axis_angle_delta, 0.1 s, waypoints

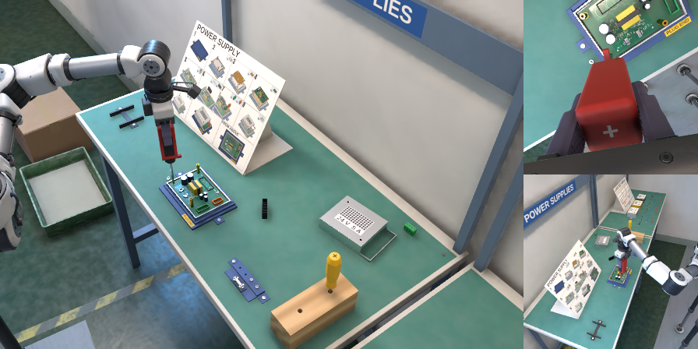R 681 167 200, 0 0 -100, -25 -97 0, 42. Base. Camera 374 -879 1094, 35 62 -70, 87 -49 0

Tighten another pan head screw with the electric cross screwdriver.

position: 0.0 -0.1 1.3; rotation: 0.21 0.07 -0.98 1.7; gripper: 3.2
base: 0.0 0.0 0.0
